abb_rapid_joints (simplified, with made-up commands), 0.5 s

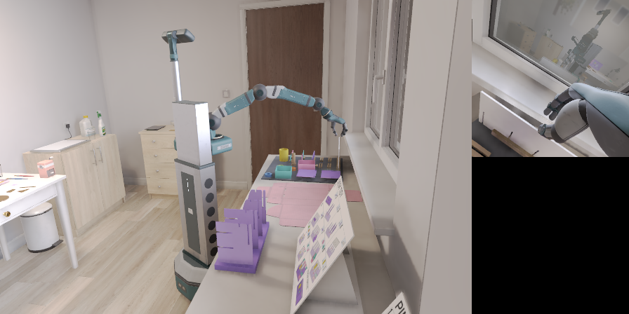R joints 46 55 55 28 18, 624 -541 216, 21 5 -98, 50 -86 6, 19, tips 15 30 124, 21 64 126, 5 64 126. Torso joints 649. Base. Camera -1165 -1594 669, 64 72 -28, 74 -67 -5
MoveAbsJ [45.6,55.1,54.8,28.3,17.9], v10, fine, tool0;
g_MoveTo 19.5;
Set_thumb [14.7,29.6,124.3];
Set_index [21.1,64.1,125.7];
Set_middle [4.5,64.1,125.7];
Set_torso [648.6];
Set_base [0.0,0.0,0.0];

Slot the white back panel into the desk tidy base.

MoveAbsJ [45.6,57.5,54.3,25.9,17.9], v50, fine, tool0;
g_MoveTo 19.6;
Set_thumb [14.7,29.9,124.4];
Set_index [21.1,64.2,125.7];
Set_middle [4.5,64.1,125.8];
